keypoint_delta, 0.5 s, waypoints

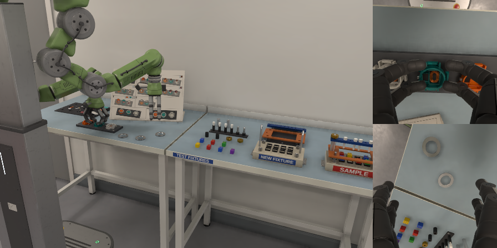R -144 477 1413, 0 100 0, -9 0 100, 126, tips 18 -74 147, 18 74 147, -18 74 147, -18 -74 147. L -469 586 1533, -1 100 -2, -93 0 37, 26, tips 19 21 131, 18 -20 131, -18 -21 130, -18 20 131. Base. Camera 612, 0 36 93, 100 -1 0

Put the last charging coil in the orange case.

L488473516497501504504501494t500502500i500497500m500498500r500503500 B500500500
